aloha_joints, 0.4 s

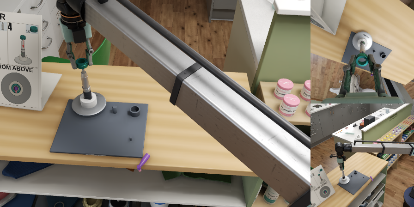R joints 41 100 266 266 0 -101 -158, 791 -634 191, 0 0 -100, -89 -46 0, 33. Torso joints 608. Camera 537 109 762, 4 -72 -70, -100 -7 2
[0.709, 1.754, 0.266, 0.266, 0.003, -1.757, -2.752, 0.34, 0.608]

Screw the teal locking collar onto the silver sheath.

[0.710, 1.746, 0.266, 0.266, 0.002, -1.748, -2.768, 0.30, 0.608]
